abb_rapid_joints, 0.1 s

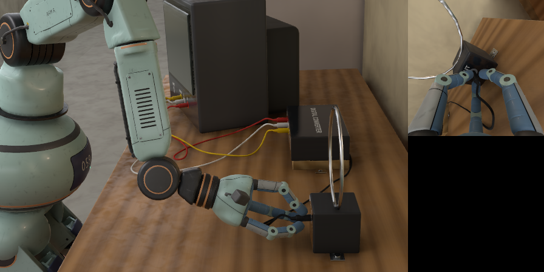R joints 46 57 98 128 63 20, 539 -371 52, 94 0 -33, -33 0 -94, 14, tips 0 -14 147, 13 7 147, -14 8 147. Torso joints 252. Base. Camera 480 -1315 569, -9 93 -35, 100 8 -6
MoveAbsJ [46.1,57.1,98.1,127.7,63.4,19.8], vmax, fine, tool0;
g_MoveTo 14.2;
Set_thumb [0.0,-14.1,146.5];
Set_index [13.5,7.4,146.9];
Set_middle [-13.6,8.0,147.0];
Set_torso [252.3];
Set_base [0.0,0.0,0.0];

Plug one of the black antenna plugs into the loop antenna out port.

g_MoveTo 7.0;
Set_thumb [0.0,-9.2,146.5];
Set_index [8.5,4.4,146.9];
Set_middle [-12.6,8.0,147.0];
Set_base [-0.1,0.0,0.0];
